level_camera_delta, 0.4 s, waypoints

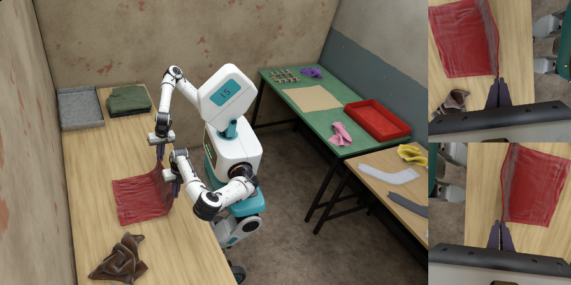R -153 1198 1212, -5 100 -2, -92 -5 -39, 4. L -53 1197 975, -5 100 -2, 92 5 39, 3. Base. Camera 2134, 7 66 75, 99 -11 0

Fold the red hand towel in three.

R500500500500500500502 L500500500500500500497 B500500500
